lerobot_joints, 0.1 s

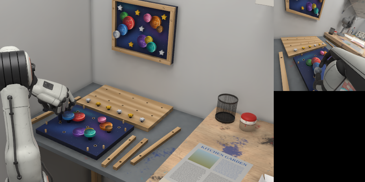R joints -52 9 108 -70 84 110, 506 303 80, 26 10 -96, 53 -85 5, 13, tips 24 42 155, 25 89 157, 9 64 89, -15 61 79, -31 59 72. Torso joints 340. Base. Camera -470 -688 886, 75 47 -46, 55 -84 3
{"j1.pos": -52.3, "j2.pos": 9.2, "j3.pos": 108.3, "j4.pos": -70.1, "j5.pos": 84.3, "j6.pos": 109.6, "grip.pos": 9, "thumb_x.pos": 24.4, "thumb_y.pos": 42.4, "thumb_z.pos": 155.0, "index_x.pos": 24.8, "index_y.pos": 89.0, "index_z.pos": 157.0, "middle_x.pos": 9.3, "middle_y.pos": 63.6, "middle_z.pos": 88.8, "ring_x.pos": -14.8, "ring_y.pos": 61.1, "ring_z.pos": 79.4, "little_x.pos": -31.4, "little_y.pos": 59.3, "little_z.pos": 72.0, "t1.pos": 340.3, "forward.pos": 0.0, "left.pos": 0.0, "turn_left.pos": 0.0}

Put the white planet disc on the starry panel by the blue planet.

{"j1.pos": -52.3, "j2.pos": 9.4, "j3.pos": 108.5, "j4.pos": -70.0, "j5.pos": 84.1, "j6.pos": 110.0, "grip.pos": 0, "thumb_x.pos": 25.4, "thumb_y.pos": 49.4, "thumb_z.pos": 152.0, "index_x.pos": 25.8, "index_y.pos": 82.0, "index_z.pos": 154.0, "middle_x.pos": 9.3, "middle_y.pos": 63.6, "middle_z.pos": 88.7, "ring_x.pos": -15.0, "ring_y.pos": 61.3, "ring_z.pos": 79.2, "little_x.pos": -30.7, "little_y.pos": 60.0, "little_z.pos": 72.0, "t1.pos": 340.4, "forward.pos": 0.0, "left.pos": 0.1, "turn_left.pos": 0.0}
